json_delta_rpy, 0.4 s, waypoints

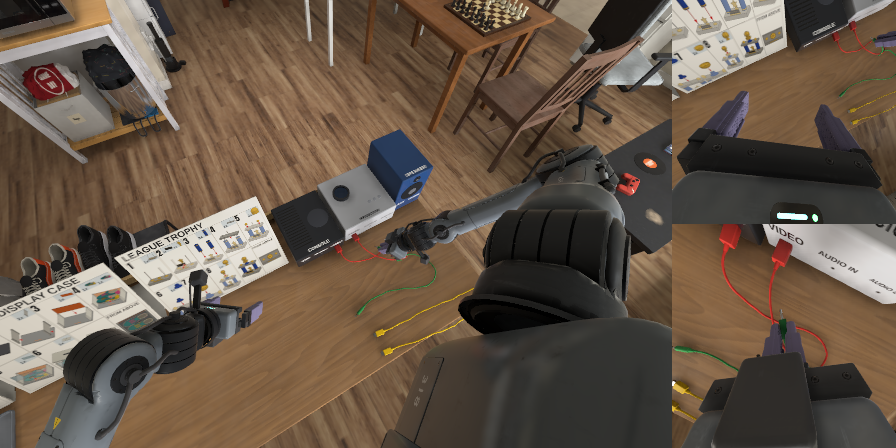R 216 -445 71, 42 4 -91, 9 -100 -1, 9. L 443 -33 337, 11 -42 -90, -92 -39 7, 94. Base. Camera 191 -54 980, 22 -39 -90, -87 -50 0

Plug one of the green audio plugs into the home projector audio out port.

{"right": {"position": {"x": -13.0, "y": -84.8, "z": -6.9}, "rotation": {"roll": -0.2, "pitch": -0.1, "yaw": -26.1}, "grip": 0.00}, "left": {"position": {"x": -0.1, "y": 0.0, "z": 0.0}}, "base": {"forward": 0.1, "left": -0.1, "turn_left": 0.0}}
